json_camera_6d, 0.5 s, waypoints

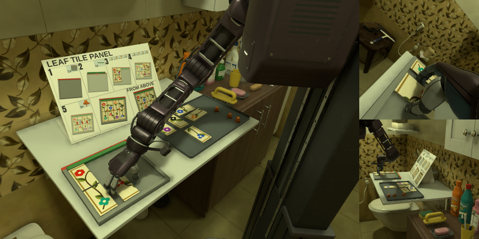R -157 191 695, -9 85 52, -73 30 -61, 53, tips 13 6 105, 20 71 105, 5 72 105, -8 36 47, -18 35 43. Base. Camera 577, 5 -83 -55
{"arm": {"position": [-0.157, 0.191, 0.695], "rotation": [0.674, 0.438, -0.594, -0.733, 0.301, -0.610], "gripper": 0.053, "thumb": [0.013, 0.006, 0.105], "index": [0.020, 0.071, 0.105], "middle": [0.005, 0.072, 0.105], "ring": [-0.008, 0.036, 0.047], "little": [-0.018, 0.035, 0.043]}, "base": [0.000, 0.000, 0.000]}

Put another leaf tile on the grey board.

{"arm": {"position": [-0.166, 0.183, 0.698], "rotation": [0.675, 0.438, -0.594, -0.720, 0.214, -0.660], "gripper": 0.054, "thumb": [0.013, 0.006, 0.105], "index": [0.020, 0.072, 0.105], "middle": [0.005, 0.072, 0.105], "ring": [-0.008, 0.035, 0.051], "little": [-0.019, 0.034, 0.048]}, "base": [0.000, 0.000, 0.000]}
